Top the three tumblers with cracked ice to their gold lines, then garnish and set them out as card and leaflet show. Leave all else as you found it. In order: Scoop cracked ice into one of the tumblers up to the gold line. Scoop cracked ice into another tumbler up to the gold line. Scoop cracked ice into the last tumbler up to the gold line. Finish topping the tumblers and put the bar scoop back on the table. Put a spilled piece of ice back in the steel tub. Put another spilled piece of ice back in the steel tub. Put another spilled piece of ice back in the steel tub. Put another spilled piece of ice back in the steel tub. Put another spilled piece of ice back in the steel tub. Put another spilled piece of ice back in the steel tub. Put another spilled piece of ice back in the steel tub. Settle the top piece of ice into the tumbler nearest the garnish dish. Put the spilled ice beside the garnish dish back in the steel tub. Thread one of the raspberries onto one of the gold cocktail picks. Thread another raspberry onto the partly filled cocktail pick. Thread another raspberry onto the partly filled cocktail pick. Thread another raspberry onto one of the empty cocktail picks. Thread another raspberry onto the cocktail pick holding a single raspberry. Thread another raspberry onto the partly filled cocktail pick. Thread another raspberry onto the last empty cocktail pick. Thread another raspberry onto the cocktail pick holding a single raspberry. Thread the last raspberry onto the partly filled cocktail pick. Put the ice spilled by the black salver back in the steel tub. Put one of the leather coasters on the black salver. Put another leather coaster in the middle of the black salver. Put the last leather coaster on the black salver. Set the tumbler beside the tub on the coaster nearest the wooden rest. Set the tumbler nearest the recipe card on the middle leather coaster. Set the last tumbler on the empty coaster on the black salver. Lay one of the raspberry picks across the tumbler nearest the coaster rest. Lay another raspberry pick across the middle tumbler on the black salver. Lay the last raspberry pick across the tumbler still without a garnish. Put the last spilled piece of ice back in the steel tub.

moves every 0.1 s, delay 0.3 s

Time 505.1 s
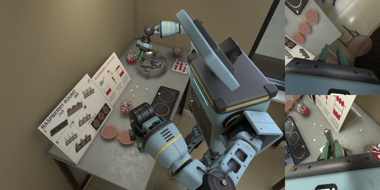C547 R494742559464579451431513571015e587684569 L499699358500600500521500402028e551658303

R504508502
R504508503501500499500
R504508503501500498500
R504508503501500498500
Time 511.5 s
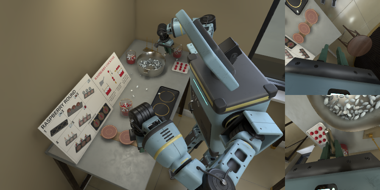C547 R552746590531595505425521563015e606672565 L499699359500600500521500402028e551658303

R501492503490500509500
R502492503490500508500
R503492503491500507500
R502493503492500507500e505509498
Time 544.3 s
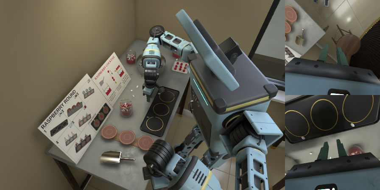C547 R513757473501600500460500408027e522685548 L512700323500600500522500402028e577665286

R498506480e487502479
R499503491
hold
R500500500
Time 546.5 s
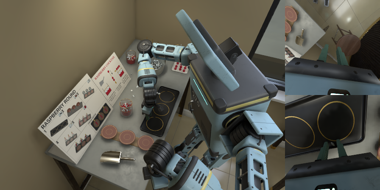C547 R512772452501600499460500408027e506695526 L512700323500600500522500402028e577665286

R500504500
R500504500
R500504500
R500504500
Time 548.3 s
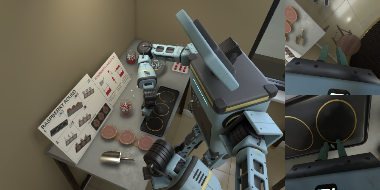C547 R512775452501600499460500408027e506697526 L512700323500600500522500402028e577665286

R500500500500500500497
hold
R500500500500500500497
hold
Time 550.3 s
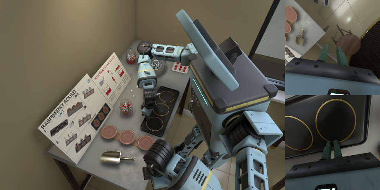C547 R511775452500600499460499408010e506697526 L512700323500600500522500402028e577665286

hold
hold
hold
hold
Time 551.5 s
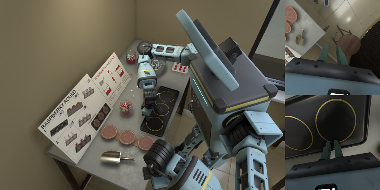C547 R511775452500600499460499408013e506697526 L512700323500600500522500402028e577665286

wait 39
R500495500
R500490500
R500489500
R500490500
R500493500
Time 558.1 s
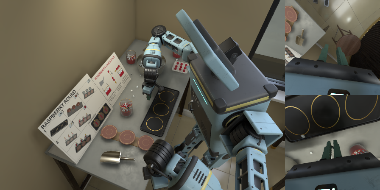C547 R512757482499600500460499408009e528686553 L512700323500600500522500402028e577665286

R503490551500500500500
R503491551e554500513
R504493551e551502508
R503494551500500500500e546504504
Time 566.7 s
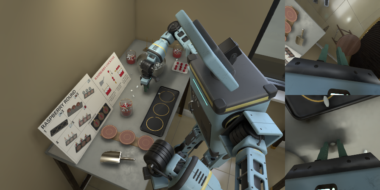C547 R509776518500600500459500409028e556685567 L512700323500600500522500402028e577665286

R500500500500500500497
hold
R500500500500500500497
hold
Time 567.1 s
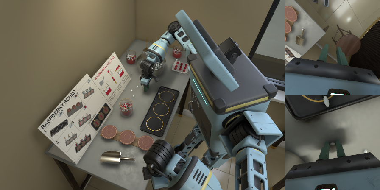C547 R509776518500600500460500409022e556685567 L512700323500600500522500402028e577665286

R500500500500500500497
hold
R500500500500500500497
hold
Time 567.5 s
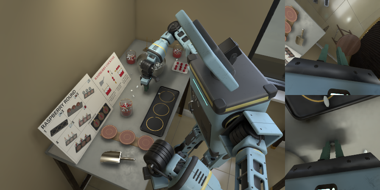C547 R509776518500600500460500409016e556685567 L512700323500600500522500402028e577665286

R500500500500500500497
hold
hold
hold
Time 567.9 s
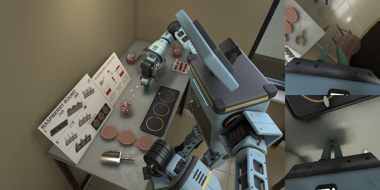C547 R509776518500600500460500409011e556685567 L512700323500600500522500402028e577665286

hold
hold
hold
hold
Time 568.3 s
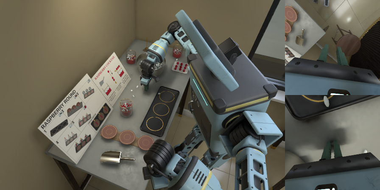C547 R509776518500600500460500409010e556685567 L512700323500600500522500402028e577665286

hold
hold
hold
hold
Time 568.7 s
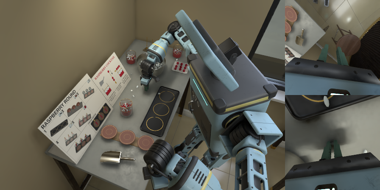C547 R509776518500600500460500409010e556685567 L512700323500600500522500402028e577665286

hold
hold
R500495500
R500488501
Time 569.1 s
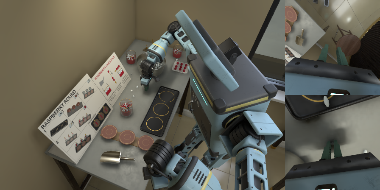C547 R509776518500600500460500409010e556685567 L512700323500600500522500402028e577665286

R501479504
R502472509499500500500
R503468519498500501500
R503466529497500501500
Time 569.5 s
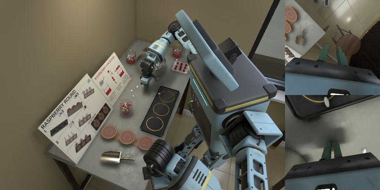C547 R509774518500600500459500409010e558685567 L512700323500600500522500402028e577665286

R503467538497500501500
R503470543498500501500e539500501
R503477547e531502499
R504484549e523500498
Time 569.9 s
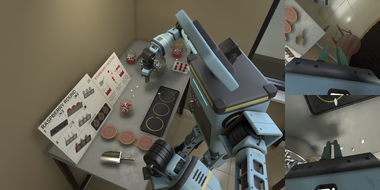C547 R510760527498600498460497409010e571682569 L512700323500600500522500402028e577665286

R507493551501500499500e520499498
R510501550502500499500e516499498
R511512541503500499500e511499499
R510520530503501499500e506500499
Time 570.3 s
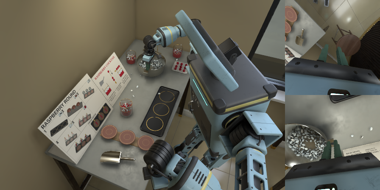C547 R511749547498600496460495409010e586682569 L512700323500600500522500402028e577666286

R506525517
R503527507501500499500
R500521501
R500514500
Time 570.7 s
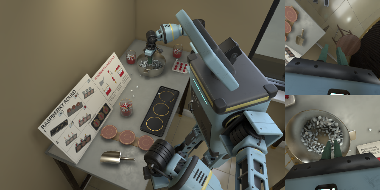C547 R516753566499600499459499409010e591682569 L512699323500600500522500402028e577665286

R500507500
hold
hold
hold
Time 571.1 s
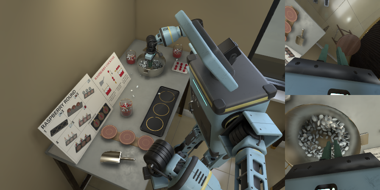C547 R517763568500600500459500409010e589682569 L512700323500600500522500402028e577665286

hold
hold
R500500500500500500514
hold
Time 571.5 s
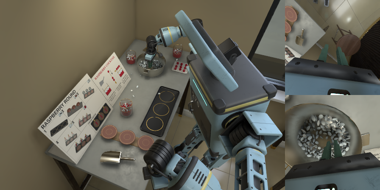C547 R517763568500600500459500409010e588682569 L512700323500600500522500402028e577665286

hold
hold
hold
hold
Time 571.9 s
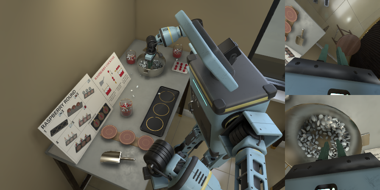C547 R517763568500600500459500409024e588682569 L512700323500600500522500402028e577665286

hold
hold
hold
hold
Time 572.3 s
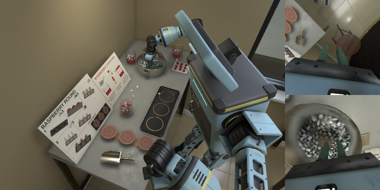C547 R517763568500600500459500409024e588682569 L512700323500600500522500402028e577665286

hold
R500492500
R500482499500500500503
R498472495e506501499
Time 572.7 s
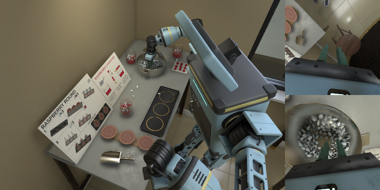C547 R517763568500600500459500409024e588682569 L512700323500600500522500402028e577665286

R494466488500500500505e502502500
R486471476e492501502
R479482466
R475494459
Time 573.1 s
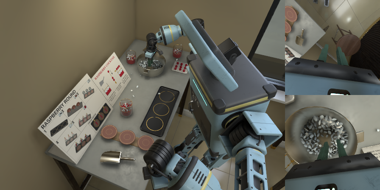C547 R516756567500600500459500409027e590682569 L512700323500600500522500402028e577666286

R474502455500500499503
R474510455
R475516457
R477521460
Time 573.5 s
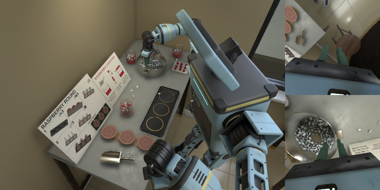C547 R509747555500600500459500409029e582682570 L512700323500600500522500402028e577665286

R479523464500500500500
R484519474
R491513484500500501500
R496506493
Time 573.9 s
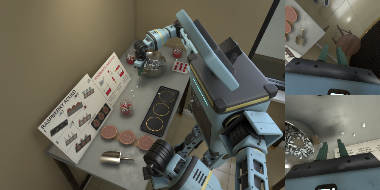C547 R498753535500600500459500409032e563682568 L512700323500600500522500402028e577665286

hold
R500500500
hold
R500501500
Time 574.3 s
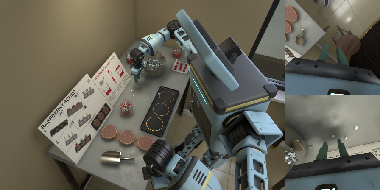C547 R492760525500600500459500409032e554683566 L512700323500600500522500402028e577665286

R500506499
R499513499
R499519499
R500522499
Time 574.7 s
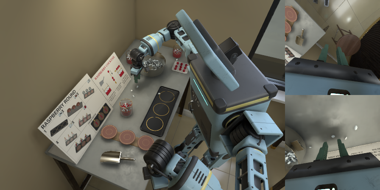C547 R492760525500600500459500409032e554683566 L512700323500600500522500402028e577665286

R500521499
R500517499
R500512500
R500508500
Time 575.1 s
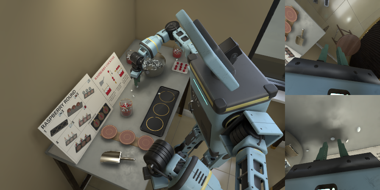C547 R492768524500600500459500409032e551685565 L512700323500600500522500402028e577665286

R500504500
hold
hold
R500500500
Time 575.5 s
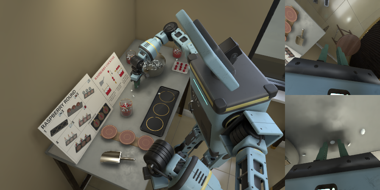C547 R492774524500600500459500409032e549686564 L512700323500600500522500402028e577665286

R500501500
R500503500
R500504500
R500504500
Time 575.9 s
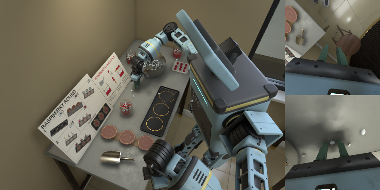C547 R492774524500600500459500409032e549686564 L512700323500600500522500402028e577665286

R500504500
R500503500
R500503500
R500504500
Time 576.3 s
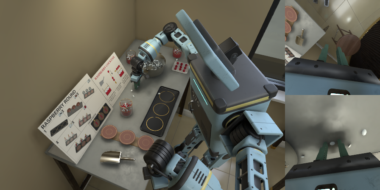C547 R492776524500600500459500409032e548686564 L512700323500600500522500402028e577665286

R500500500
hold
hold
hold
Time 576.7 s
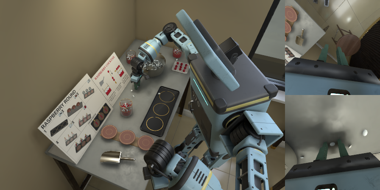C547 R492777524500600500459500409032e548687564 L512700323500600500522500402028e577665286

hold
hold
hold
hold
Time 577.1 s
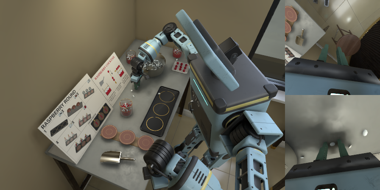C547 R492777524500600500459500409032e548687564 L512700323500600500522500402028e577665286

hold
R500500500500500500497
hold
R500500500500500500497
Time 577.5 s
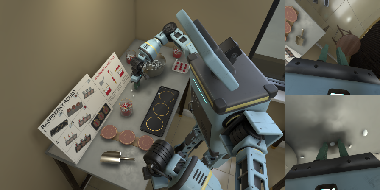C547 R492777524500600500459500409032e548687564 L512700323500600500522500402028e577665286

hold
R500500500500500500497
hold
R500500500500500500497
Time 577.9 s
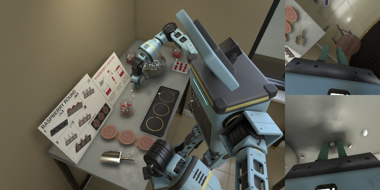C547 R492777524500600500459500409026e548687564 L512700323500600500522500402028e577665286

hold
R500500500500500500497
hold
R500500500501500500497
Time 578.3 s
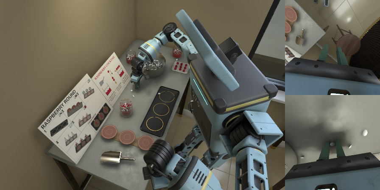C547 R492777524500600500459500409020e548687564 L512700323500600500522500402028e577665286

hold
R500500500500500500497
hold
R500500500500500500497
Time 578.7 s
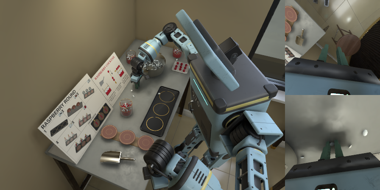C547 R492777524500600500459500409014e548687564 L512700323500600500522500402028e577665286

hold
hold
hold
hold
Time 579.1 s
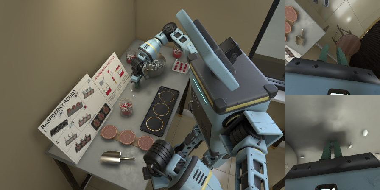C547 R492777524500600500459500409011e548687564 L512700323500600500522500402028e577665286

hold
hold
hold
hold
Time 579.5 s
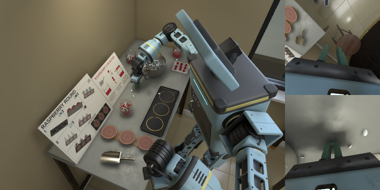C547 R492777524500600500459500409011e548687564 L512700323500600500522500402028e577665286

hold
hold
hold
hold
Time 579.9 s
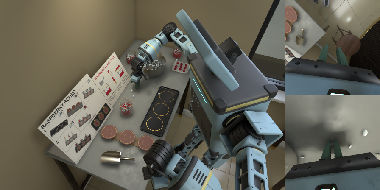C547 R492777524500600500459500409011e548687564 L512700323500600500522500402028e577665286

hold
hold
hold
hold
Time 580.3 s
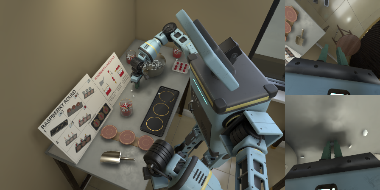C547 R492777524500600500459500409011e548687564 L512700323500600500522500402028e577665286

hold
hold
hold
hold
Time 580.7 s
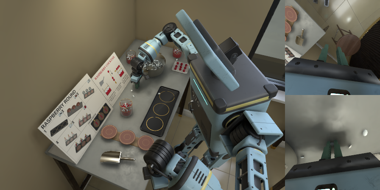C547 R492777524500600500459500409011e548687564 L512700323500600500522500402028e577665286

hold
hold
hold
hold
